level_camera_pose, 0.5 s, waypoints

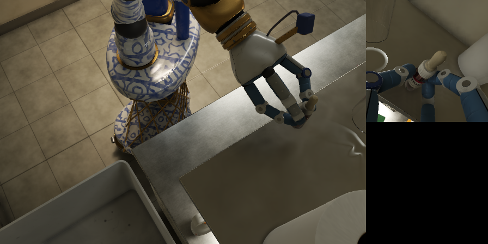R 177 463 228, 61 45 -65, -73 0 -68, 13, tips 0 -26 147, 6 6 145, -6 6 145. Camera 1065, -1 91 42, 100 1 0
R544616307561545435427500432013t500500500i500500500m500500500

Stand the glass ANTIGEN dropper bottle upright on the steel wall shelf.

R546616305561544434427499432000t500510496i496494497m503496498
